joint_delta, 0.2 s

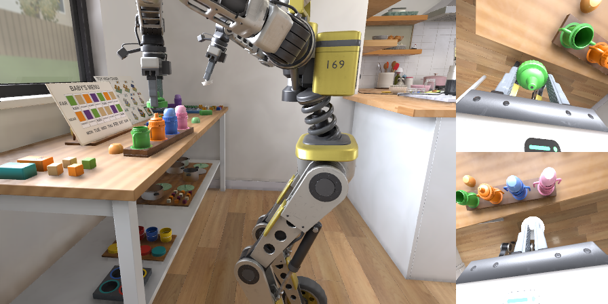R joints 91 59 -68 121 85 -96 50, 428 -218 1061, 37 7 -93, 18 -98 0, 10. L joints 122 42 -119 108 110 -77 78, 419 181 991, 0 0 -100, 34 -94 0, 59. Torso joints 390. Base. Camera -51 903 1061, 32 -91 -26, -95 -33 0

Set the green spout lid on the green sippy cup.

R500503501503501501500490 L501499500501500499502493 B515501550
